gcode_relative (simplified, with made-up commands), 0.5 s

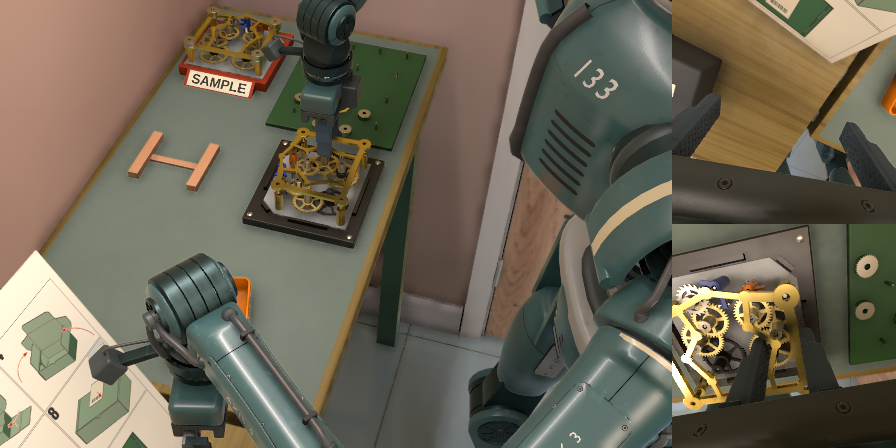R 357 -309 68, -2 1 -100, -22 -98 0, 29. L 456 205 137, 0 0 -100, 0 -100 0, 110. Base. Camera 331 665 940, 1 -68 -73, -100 -3 1

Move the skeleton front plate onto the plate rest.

T1 G91 G1 X10.1 Y-2.1 Z8.7 A0.0 B0.0 C0.0 S0.0
